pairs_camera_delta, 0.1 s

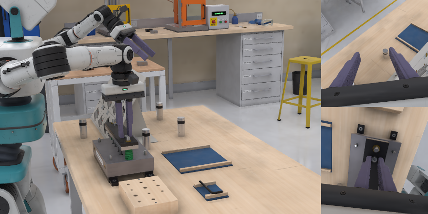R -115 85 1557, 3 96 26, -94 12 -33, 17. L -50 -214 1965, 74 67 -8, -34 26 -91, 72. Base. Camera 636, -3 -96 -27

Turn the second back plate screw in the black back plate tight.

R: position x=-2 y=+0 z=-1 rotation rx=-0.7 ry=-25.5 rz=-7.0 | L: position x=+0 y=+0 z=+0 rotation rx=+0.0 ry=+0.1 rz=+0.0 | base forward=+0 left=+0 turn_left=+0.0
